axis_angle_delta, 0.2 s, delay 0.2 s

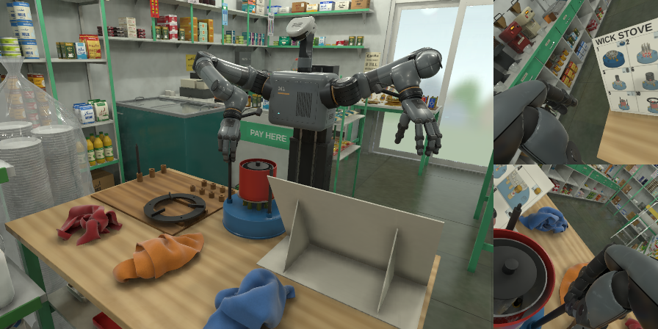R 596 7 238, 6 1 -100, 92 39 6, 0, tips 16 40 122, 23 47 122, 6 58 124, -14 43 56. L 397 522 333, 0 0 -100, -70 -71 0, 96, tips 17 13 122, 29 -106 123, 6 -107 125, -18 -107 121. Camera 1417 636 579, -78 -53 -33, -57 82 2

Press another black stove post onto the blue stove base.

right position: 0.1 -0.2 -1.8; rotation: -0.27 0.96 -0.01 0.6; thumb: 0.4 2.7 -1.3; index: -0.1 -0.8 -0.4; middle: 0.0 -1.6 -0.7; ring: 0.0 0.0 0.0
left position: 0.1 0.0 -0.1; rotation: -0.11 0.99 -0.07 0.1
